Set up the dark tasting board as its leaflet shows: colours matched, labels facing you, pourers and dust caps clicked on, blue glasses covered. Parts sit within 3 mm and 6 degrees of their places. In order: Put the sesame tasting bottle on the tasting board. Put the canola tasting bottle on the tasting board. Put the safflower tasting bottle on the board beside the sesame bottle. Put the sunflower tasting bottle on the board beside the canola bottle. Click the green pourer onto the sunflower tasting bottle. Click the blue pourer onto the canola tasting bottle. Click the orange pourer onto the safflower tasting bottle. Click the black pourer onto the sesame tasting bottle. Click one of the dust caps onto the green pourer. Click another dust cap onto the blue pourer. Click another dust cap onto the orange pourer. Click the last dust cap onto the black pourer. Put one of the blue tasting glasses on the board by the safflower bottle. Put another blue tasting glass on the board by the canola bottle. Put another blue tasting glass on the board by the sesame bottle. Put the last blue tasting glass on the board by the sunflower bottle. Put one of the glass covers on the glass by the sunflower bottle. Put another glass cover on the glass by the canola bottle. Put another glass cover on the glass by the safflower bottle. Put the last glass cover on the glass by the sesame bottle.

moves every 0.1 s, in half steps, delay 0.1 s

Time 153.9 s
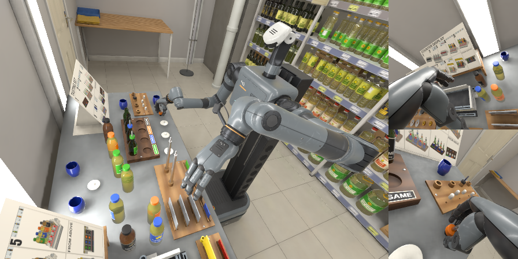C540 R474698517500600500422500563029t517523624i525569625m506569625r487540567e573672539 L523612329500600500568500573096t517513622i529394623m506393625r482393621e627581341

Rt500505500i499494500m500494500
Rt500504500i499494500m500494500
R500500500t499500500i500499500m500494500
Rt500505499i500497499m500498499
Rt501513496i500494498m500496497r500500498
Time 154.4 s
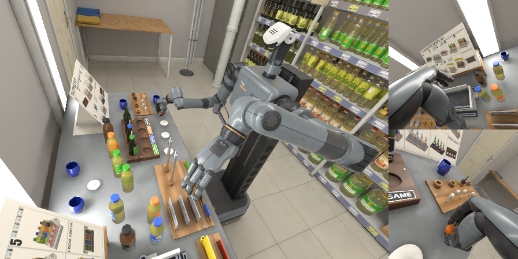C540 R474699517500600500422500563020t517526624i525563625m506562625r487540567e573672539 L523612329500600500568500573096t517513622i529394623m506393625r482393621e627581341

Rt502520494i499491497m500494496r500500497
Rt502515496i499493498m500494497
Rt502515496i499492497r500500497
Rm500493497r500500497
R500498500
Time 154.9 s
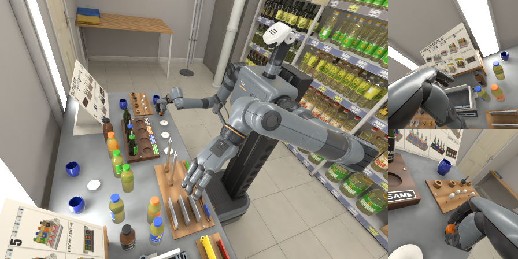C540 R474699517500600500422500563017t517529623i525563625m506562624r487540562e573672539 L523612329500600500568500573096t517513622i529394623m506393625r482393621e627581341

R500492500t502516496i499491498r500500497
R500482500t502516495
R499464496t502517495m500492497r500501497
R493446490i499490497
R483438475500498500500r500501498
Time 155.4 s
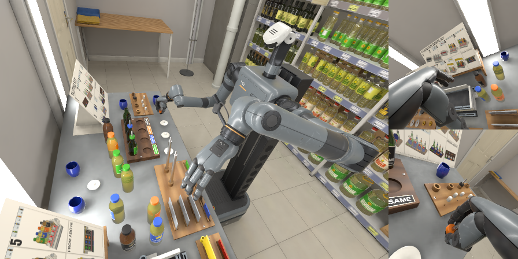C540 R474693516500600500422500563017t517529623i525563625m506562624r487541559e572672538 L523612329500600500568500573096t517513622i529394623m506393625r482393621e627581341

R474434460501494501500t502517495r500501498
R466430449501492501500t502518495
R463430444501492499500
R459436437501492499500i499489496r500501500e416480462
R456442431500492500500t502519494m500491496e421476461
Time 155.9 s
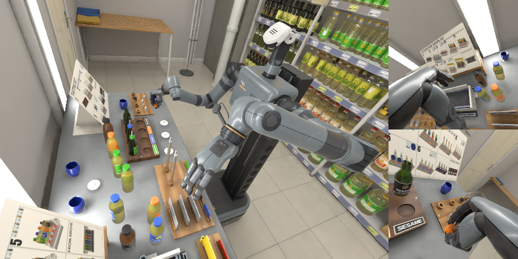C540 R466675504500600501419500558017t517529624i525563625m506562624r487542556e556670531 L523612329500600500568500573096t517513622i529394623m506393625r482393621e627581341

R453446428499492501500
R452448424500490500500
R450450425500490500500
R450452425499490501500
R452456424499490501500
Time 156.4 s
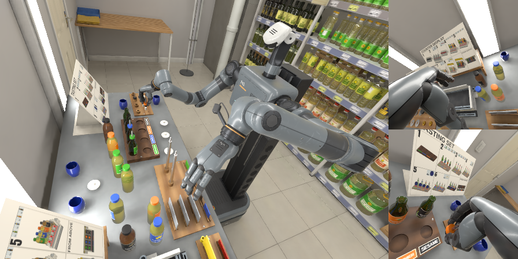C540 R453661484500600501414500551017t517529624i525563625m506562624r486543557e536662518 L523612328500600500568500573096t517513622i529394623m506393625r482393621e627581341

R450462422500490500500
R449472421500490500500
R450486422499490501500
R456506434500492503500
R464522448500494503500
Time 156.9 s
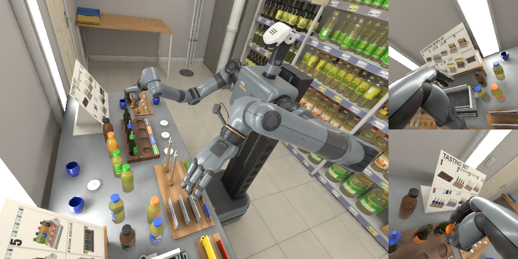C540 R438654461500600502410500543017t517529624i525563625m506562624r486543557e522648501 L523612328500600500568500573096t517513622i529394623m506393625r482393621e627581341

R480528469499496501500
R493524487
R499516499
hold
R500502500
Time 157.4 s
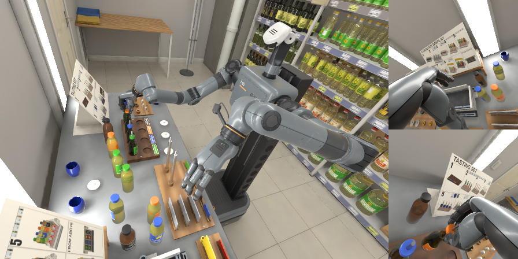C540 R435659457500600501409499541017t517529624i525563625m506562624r486543557e521648499 L523612329500600500568500573096t517513622i529394623m506393625r482393621e627581341

hold
hold
R501502499499500499500
R503506497e500500506
R504512499497500500500
R501514501
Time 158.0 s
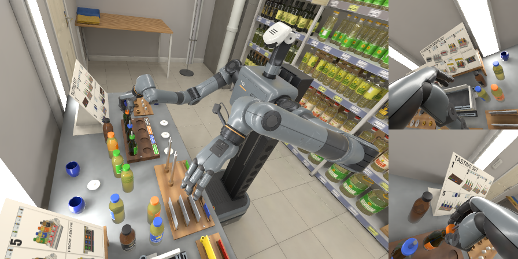C540 R436660456500600500409500541017t517529624i525563625m506562624r486543557e522648499 L523612328500600500568500573096t517513622i529394623m506393625r482393621e627581341

R499514501499500499500
R499514501
R500512503
R500510503
R500510503
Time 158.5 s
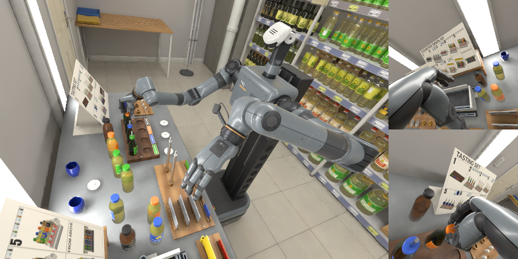C540 R436664457501600499409501541017t517529624i525563625m506562624r486543557e523649501 L523612328500600500568500573096t517513622i529394623m506393625r482393621e627581341

R500510503
R499506501
hold
R500500500
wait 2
R501506499
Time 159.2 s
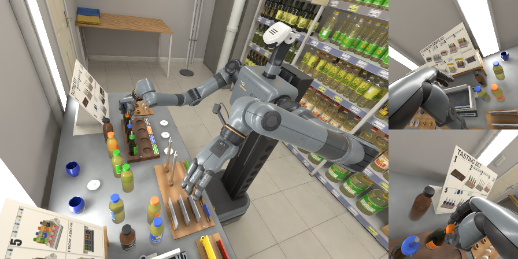C540 R435666457501600499409501541017t517529624i525563625m506562624r486543557e523650501 L523612328500600500568500573096t517513622i529394623m506393625r482393621e627581341

R501514499
R501518499
R500518500
R500518500
R501520501
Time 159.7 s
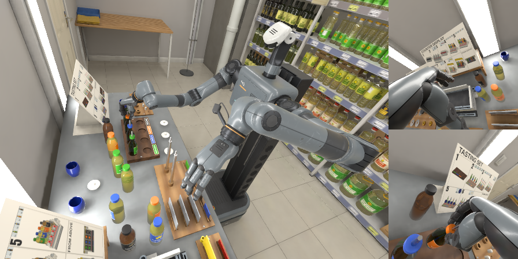C540 R435668457500600499409500541017t517529624i525562625m506562624r486543557e524651501 L523612329500600500568500573096t517513622i529394623m506393625r482393621e627581341

Rt503520494m500492498
R500516500
R500506500
R500496500
R500490500
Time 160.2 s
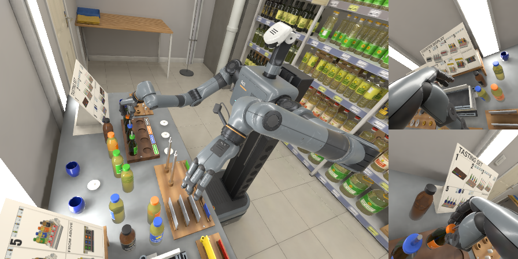C540 R436669457500600499409500541017t517529623i525563625m506562625r486543557e524651501 L523612329500600500568500573096t517513622i529394623m506393625r482393621e627581341

R501486499
hold
hold
hold
R500498500
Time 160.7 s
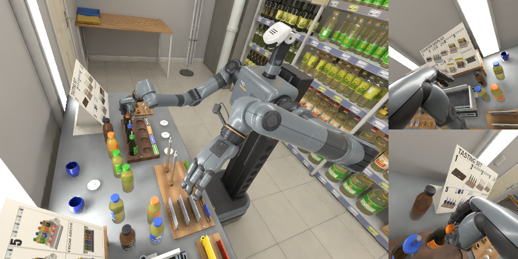C540 R436667457501600499409501541017t517529624i525563625m506562625r486543557e524650501 L523612328500600500568500573096t517513622i529394623m506393625r482393621e627581341

hold
hold
R501496501
hold
hold
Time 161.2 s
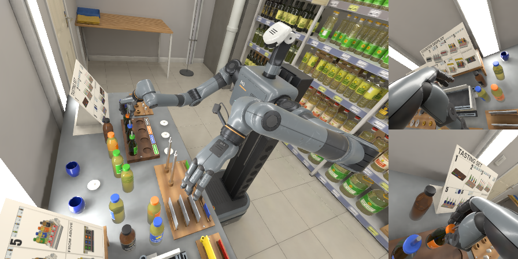C540 R436667457501600499409501541017t517529624i525563625m506562625r486543557e523650501 L523612328500600500568500573096t517513622i529394623m506393625r482393621e627581341

hold
R500504500
R500508500
R501510501
R501508501t502515495i499492497m500493497
R500506500t501505499i500497499m500498499
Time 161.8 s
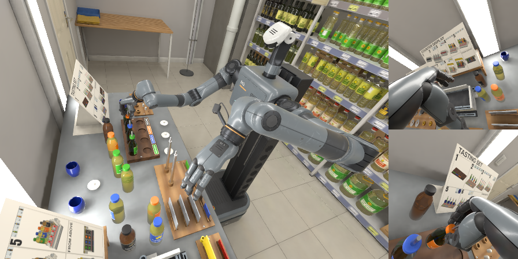C540 R436668457501600499409501541017t517529624i525563625m506562625r486543557e524651501 L523612328500600500568500573096t517513622i529394623m506393625r482393621e627581341

Rt500499500i500501500m500501500
Rt500499500m500502500
Rt500499500i500502500m500502500
Rt500498500i500502500m500502500
Rt500495500i501506500m500507500r500499502
Rt500494500m500507500r500499505
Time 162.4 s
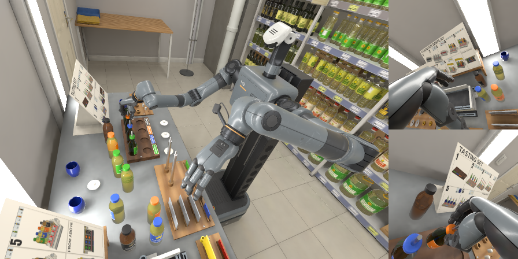C540 R436669457501600499409501541023t517526624i525566625m506565625r486543557e524651501 L523612328500600500568500573096t517513622i529394623m506393625r482393621e627581341

Rt500497500m500505500r500497506
Rr500498506
Rt500501500r500499505
hold
Rr500500502
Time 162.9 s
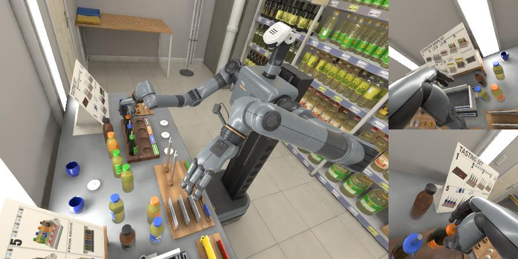C540 R436669457501600499409501541032t517522624i526570625m506571625r487540565e524651501 L523612328500600500568500573096t517513622i529394623m506393625r482393621e627581341

hold
Rr500500501
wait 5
R500492500
R500482500t500498500i500502500m500502500
R500462500
R500444503
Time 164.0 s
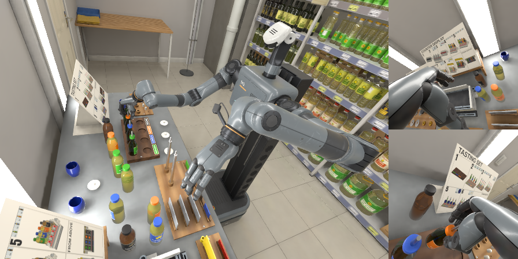C540 R436666457501600499409501541033t517522624i526571625m506572625r487540567e523650500 L523612328500600500568500573096t517513622i529394623m506393625r482393621e627581341

R499428513
R497422528
R493426552
R489440574e482484538
R488460589
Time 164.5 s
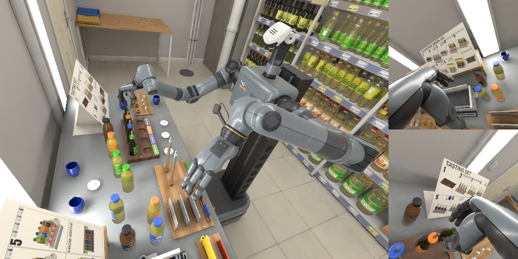C540 R435649463501600499409501541035t517521624i526572625m506573625r487540567e519645502 L523612328500600500568500573096t517513622i529394623m506393625r482393621e627581341

R486482599
R485504603
R485520606503500500500
R486528608
R485530606
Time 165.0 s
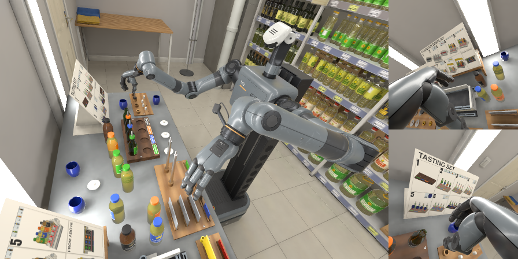C540 R431646489501600500409501541035t517521624i526572625m506573625r487540567e519647516 L523612328500600500568500573096t517513622i529394623m506393625r482393621e627581341

R486532605
R486536605
R485538603e521508555
R486540602
R486546596
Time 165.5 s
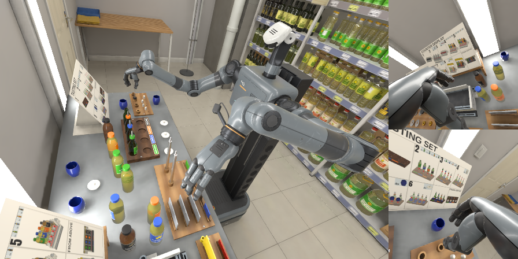C540 R427655518501600500409501541035t517521624i526572625m506573625r487540567e525650530 L523612328500600500568500573096t517513622i529394623m506393625r482393621e627581341

R488556589
R489568582501500501500
R490574575
R492574562
R493572550
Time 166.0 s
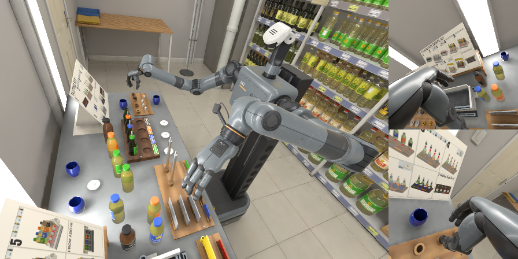C540 R423673543501600501409501541035t517521624i526572625m506573625r487540567e531652540 L523612329500600500568500573096t517513622i529394623m506393625r482393621e627581341

R496558527
R499540510
R500520500
hold
hold
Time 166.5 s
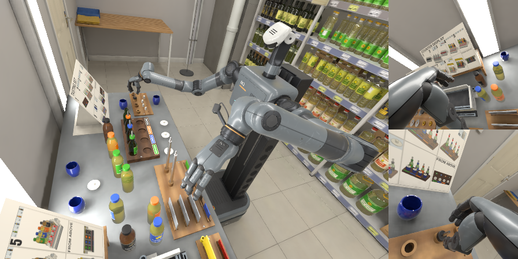C540 R423685549501600501409500541035t517521624i526572625m506573625r487540567e533654540 L523612329500600500568500573096t517513622i529394623m506393625r482393621e627581341

R500500500
R500502500
R501506501
R503512500
R503520500499500501500
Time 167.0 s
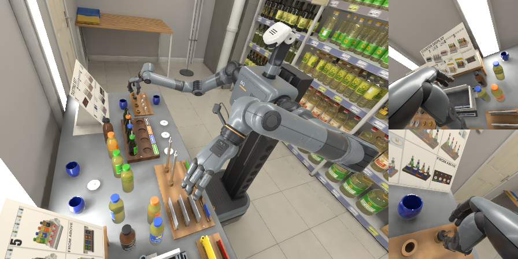C540 R423686549500600501409500541035t517521624i526572625m506573625r487540567e533654540 L523612328500600500568500573096t517513622i529394623m506393625r482393621e627581341

R503526500
R501530501
R500530500
R500526500
R500520500
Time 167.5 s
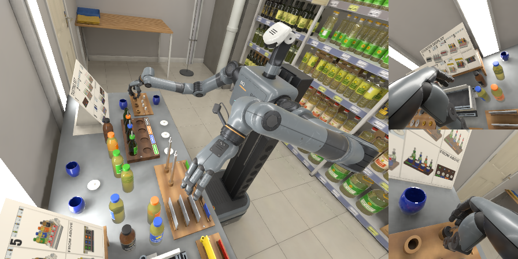C540 R423693549500600500409500541035t517521624i526572625m506573625r487540567e535656540 L523612329500600500568500573096t517513622i529394623m506393625r482393621e627581341

R501516501
R501510501t500504500i500497500m500496500
R500506500t500506500i500495500m500494500
R500504500i500495500
Rt500505500i500495500m500494500
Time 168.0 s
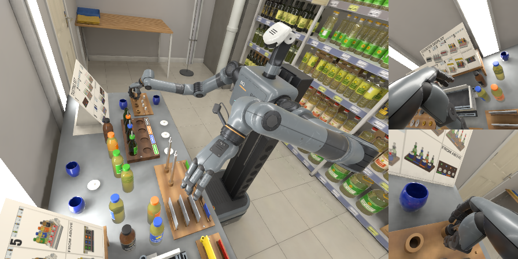C540 R423696549500600500409500541026t517526624i525568625m506568625r487540567e535656539 L523612329500600500568500573096t517513622i529394623m506393625r482393621e627581341

Rt500504500i500495500m500494500
Rt500504500i500495500m500494500
Rt500502500i499494500m500494500
Rt500505498i500498499m500498498
Rt501513496i500495498m500495497r500500497
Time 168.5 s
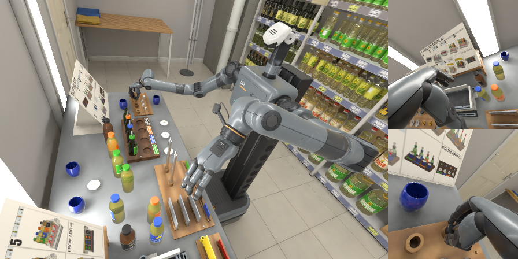C540 R423696549500600500409500541019t517527624i525564625m506562626r487540567e535656539 L523612329500600500568500573096t517513622i529394623m506393625r482393621e627581341

Rt502520494i499492497m500492496
Rt502520494i499491497m500491496r500500497
Ri499490497r500500497
Rm500490496r500500497
R500498500r500500497
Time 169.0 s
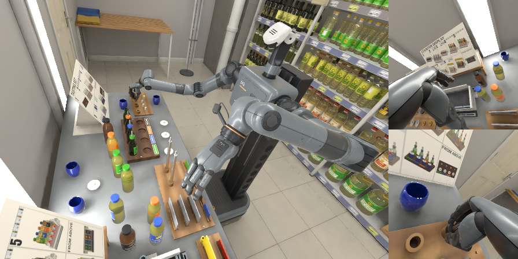C540 R423696549500600500409500541016t517530623i525564625m506562624r487540562e535656539 L523612329500600500568500573096t517513622i529394623m506393625r482393621e627581341

R500492500r500500497
R500482500
R500464494m500491496r500501497
R500446486
R503438469
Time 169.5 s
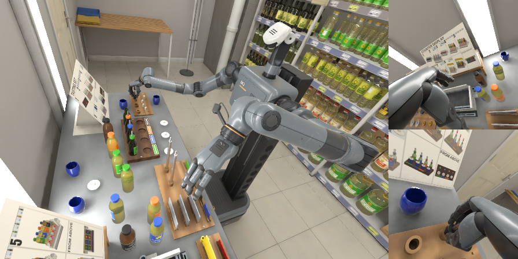C540 R423691548500600500409500541016t517530623i525564625m506562624r487541558e535656539 L523612329500600500568500573096t517513622i529394623m506393625r482393621e627581341

R504434453r500501499
R505432438
R505432429e480490483
R505440421e479488479
R504444417
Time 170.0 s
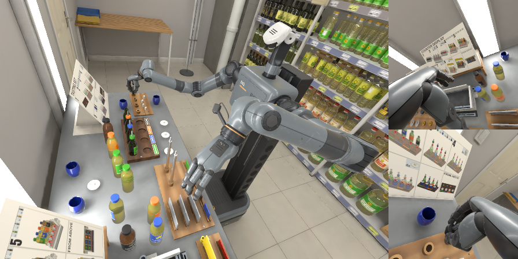C540 R424673533499600500409499541016t517530623i525564625m506562624r487542557e532654536 L523612328500600500568500573096t517513622i529394623m506393625r482393621e627581341

R505450412
R507454411
R507456408
R507456408
R505460407
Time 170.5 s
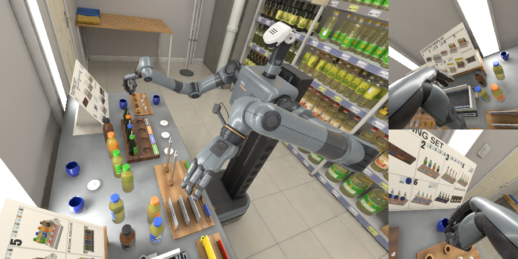C540 R426660509500600500409499541016t517530623i525564625m506562624r487542557e525652527 L523612328500600500568500573096t517513622i529394623m506393625r482393621e627581341

R507466405
R507478405500500497500
R507490408
R505506421
R504520439
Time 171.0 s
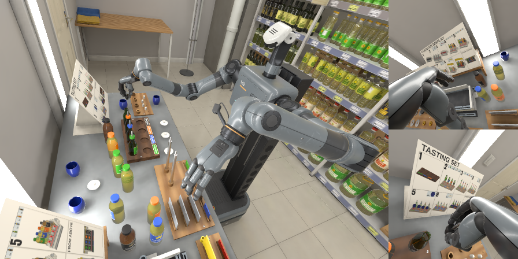C540 R428654483501600500409501541016t517530623i525564625m506562624r487542557e520648512 L523612328500600500568500573096t517513622i529394623m506393625r482393621e627581341

R503526463
R501524482499498501500
R500516497
hold
hold
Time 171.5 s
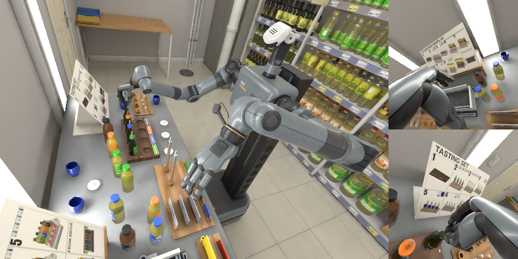C540 R428659476500600500408500540016t517530623i525564625m506562624r487542557e521649508 L523612329500600500568500573096t517513622i529394623m506393625r482393621e627581341

hold
R501502499499500501500
R503508497497500503500
R504512499499500504500
R503514500e506508511
R500514500499500501500
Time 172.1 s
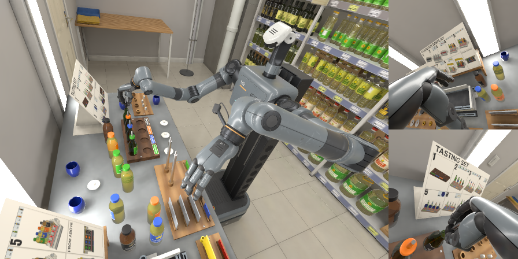C540 R429661476498600499408499540016t517530623i525564625m506562624r487542557e522651509 L523612329500600500568500573096t517513622i529394623m506393625r482393621e627581341

R499514501
R497512503
R499510504
R500510503
R500510503
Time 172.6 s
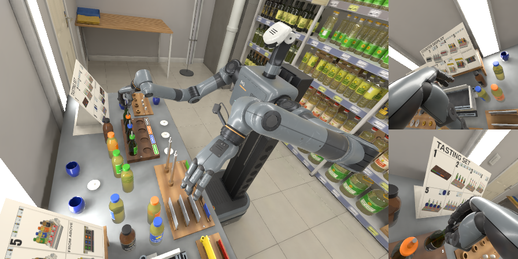C540 R428664476498600498409499540016t517530623i525564625m506562624r487542557e523652510 L523612328500600500568500573096t517513622i529394623m506393625r482393621e627581341

hold
hold
R500502500
hold
R500500500
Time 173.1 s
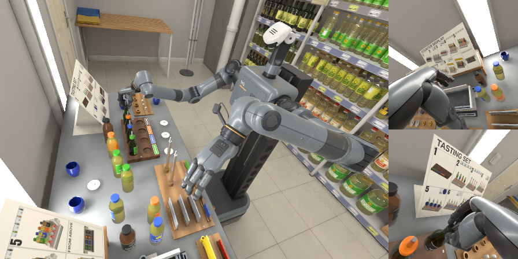C540 R428665477498600498408499540016t517530623i525564625m506562624r487542557e524652510 L523612328500600500568500573096t517513622i529394623m506393625r482393621e627581341

hold
R500502500
R501510499
R501516499
R500520500
R500518500
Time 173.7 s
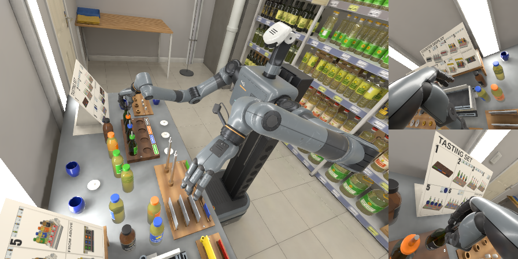C540 R428668476498600499409499540016t517530623i525564625m506562624r487542557e524652510 L523612328500600500568500573096t517513622i529394623m506393625r482393621e627581341

R501518499
R500520500
hold
R500512500
R500502500
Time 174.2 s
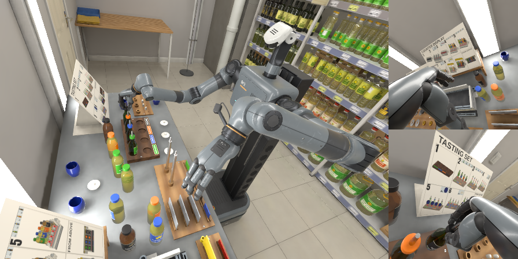C540 R428668476497600498409498540016t517530623i525564624m506562624r487542557e525653511 L523612329500600500568500573096t517513622i529394623m506393625r482393621e627581341

R499494499
R499488499
R500486500
hold
hold
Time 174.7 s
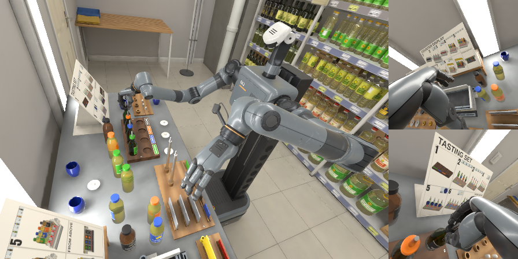C540 R428667476498600498408499540016t517530623i525564625m506562624r487542557e524652510 L523612328500600500568500573096t517513622i529394623m506393625r482393621e627581341

hold
hold
R500504500t501518494i499490497m500492497r500501500
R500508500
R500510500
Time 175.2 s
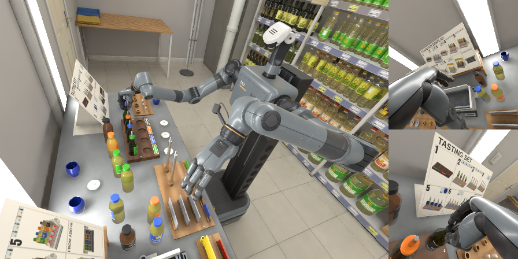C540 R428668476498600499409499540016t517530623i525564625m506563624r486543557e524653510 L523612328500600500568500573096t517513622i529394623m506393625r482393621e627581341

R500508500t501514496i499492498m500493498
Rt501505499i500497499m500498499
Rt500499500i500501500m500501500
R500504500t500499500i500501500
Rt500498500i500502500m500502500
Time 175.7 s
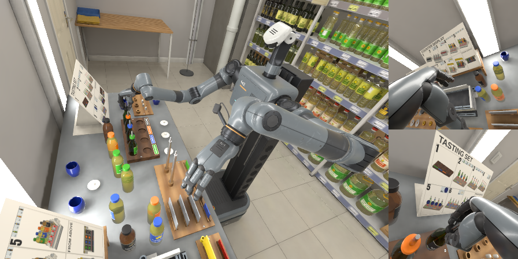C540 R428668476498600498408498540019t517529623i525565625m506564625r486543557e524653510 L523612328500600500568500573096t517513622i529394623m506393625r482393621e627581341

Rt500498500i500502500m500502500
Rt500495500i501505500m500507500r500499501
Rt500495500r500499505
Rt500497500m500504500
Rr500499505
